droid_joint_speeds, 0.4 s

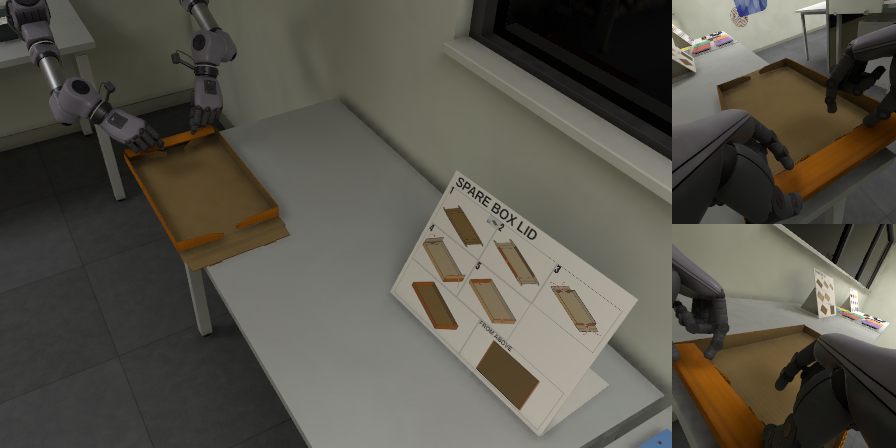R joints -48 2 111 -113 40 114, 179 -68 805, 4 41 -91, 87 44 23, 23, tips 14 19 124, 23 71 126, 5 44 74, -11 40 66, -27 38 59. L joints -57 -5 122 -144 38 152, 138 63 805, -9 -35 -93, -99 14 4, 13, tips 15 -27 124, 22 -67 125, 5 -43 74, -11 -40 66, -27 -38 60. Torso joints 499. Camera 1669 -353 1786, -66 37 -66, 49 87 0

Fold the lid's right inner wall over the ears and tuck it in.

[0.00, 0.01, 0.05, -0.05, 0.02, 0.08, 0.71, -0.001, 0.002, 0.000, 0.000, 0.000, 0.000, 0.000, 0.000, 0.000, 0.000, 0.000, 0.000, 0.000, 0.000, 0.000, 0.00, 0.01, 0.00, 0.00, 0.00, 0.01, 0.86, 0.000, 0.000, 0.000, 0.000, 0.000, 0.000, 0.000, 0.000, 0.000, 0.000, 0.000, 0.000, 0.000, 0.000, 0.000, 0.000]
